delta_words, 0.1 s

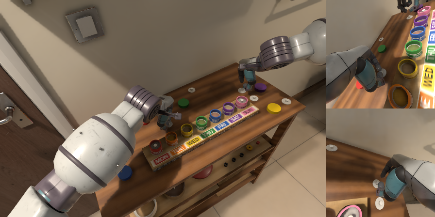R 294 576 647, 1 100 0, -3 0 100, 7, tips 24 39 134, 26 78 135, 9 54 92. L -50 588 475, 0 100 0, -24 0 -97, 0, tips 24 -44 133, 27 -69 136, 9 -54 86. Camera 609, -8 73 68, 99 11 0

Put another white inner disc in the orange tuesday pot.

R right 0 open 1t500499500i500500500m500500500 L right 2 up 29 near 13 ccw 1t500497499i500503498m500499498
